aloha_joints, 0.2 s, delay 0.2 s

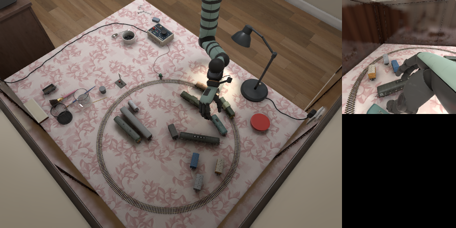R joints 1 1 119 42 -60 25, 512 -102 145, 59 23 -78, 47 -88 10, 56, tips 15 11 124, 24 82 126, 5 83 125, -14 82 122, -36 83 110. Torso joints 325. Base. Camera 1005 -452 1191, -46 12 -88, 23 97 1
[0.013, 0.019, 2.075, 0.727, -1.040, 0.437, 0.58, 0.015, 0.011, 0.124, 0.024, 0.082, 0.126, 0.005, 0.083, 0.125, -0.014, 0.082, 0.122, -0.036, 0.083, 0.110, 0.325, 0.000, 0.000, 0.000]

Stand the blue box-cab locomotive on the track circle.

[-0.149, 0.069, 1.930, 1.074, -0.868, 0.386, 0.58, 0.015, 0.011, 0.124, 0.024, 0.083, 0.126, 0.005, 0.083, 0.125, -0.014, 0.082, 0.122, -0.035, 0.083, 0.109, 0.325, 0.000, 0.000, 0.000]
